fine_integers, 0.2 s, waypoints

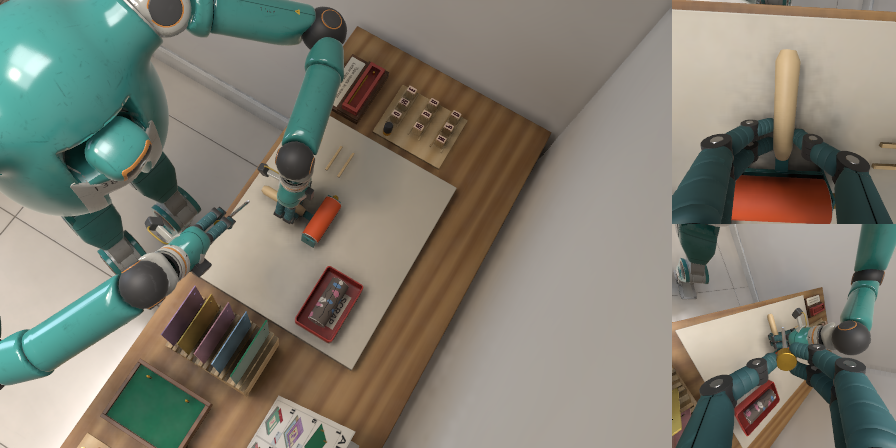R 382 38 260, -16 71 -68, 4 69 72, 10, tips 0 -14 144, 12 14 146, -12 13 146. L 394 224 39, 2 0 -100, -22 98 -1, 15, tips 0 16 145, 12 -16 146, -12 -16 146. Base. Camera 740 -150 1412, -17 28 -94, 72 69 7
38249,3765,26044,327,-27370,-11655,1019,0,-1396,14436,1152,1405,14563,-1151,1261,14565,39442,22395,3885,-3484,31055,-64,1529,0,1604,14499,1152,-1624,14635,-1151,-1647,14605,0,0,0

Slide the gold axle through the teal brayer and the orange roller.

38779,4081,26026,-199,-27234,-11588,0,0,1042,13202,1152,-1049,13290,-1152,-643,13731,39380,22810,4766,-3471,30817,-2475,64,0,-1306,12892,1151,708,13595,-1152,573,13665,-36,-2,-3
